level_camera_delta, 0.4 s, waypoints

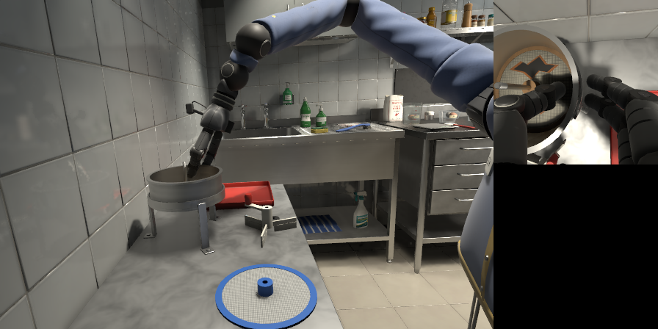R -146 179 776, -44 89 -11, 6 15 99, 28, tips 0 -26 176, 15 25 178, -15 24 178. Camera 1147, -1 22 98, 100 5 0

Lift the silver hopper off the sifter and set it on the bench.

R500500500500500500487t500506501i500491500m500492500
